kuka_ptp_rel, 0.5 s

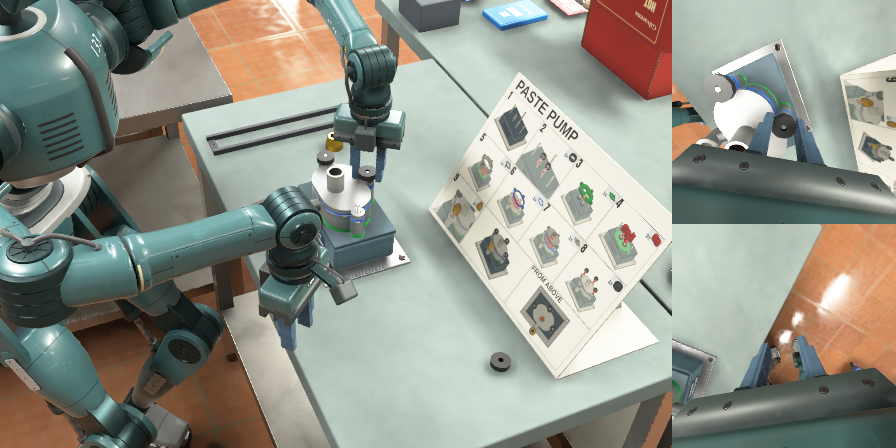R joints 97 28 -98 80 -83 86 -125, 536 -141 144, 0 0 -100, -7 -100 0, 37. L joints 105 44 -110 93 -80 80 146, 498 234 133, 0 0 -100, 99 17 0, 30. Torso joints 364. Base. Camera 879 -829 1044, -28 68 -68, 92 38 0

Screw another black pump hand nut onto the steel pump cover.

R: PTP_REL {A1 -0.02, A2 0.05, A3 -0.01, A4 0.11, A5 -0.04, A6 -0.05, A7 0.06}
L: PTP_REL {A1 -1.84, A2 0.66, A3 2.68, A4 0.82, A5 -2.28, A6 0.97, A7 -60.67}
L: GRIP(0.4)
